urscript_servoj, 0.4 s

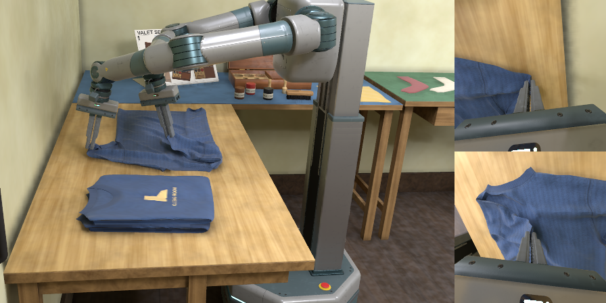R joints 75 1 -90 78 90 -90 10, 529 107 73, -26 0 -97, 89 -39 -24, 5. L joints 84 15 -107 59 85 -62 -45, 799 124 39, 21 0 -98, 98 -5 21, 4. Torso joints 745. Base. Camera 638 1857 710, -17 -91 -37, -99 16 5
servoj([1.3144, 0.0167, -1.5644, 1.3585, 1.5687, -1.5766, 0.1751]) # right
rq_move(246) # right
servoj([1.4614, 0.2687, -1.8686, 1.0370, 1.4777, -1.0814, -0.7808]) # left
rq_move(247) # left
set_torso([0.745])
set_base([0.000, 0.000, 0.0000])

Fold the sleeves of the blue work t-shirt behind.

servoj([1.2594, -0.0167, -1.5745, 1.2046, 1.5681, -1.5648, 0.1108]) # right
servoj([1.4615, 0.2692, -1.8688, 1.0382, 1.4771, -1.0808, -0.7800]) # left
rq_move(245) # left
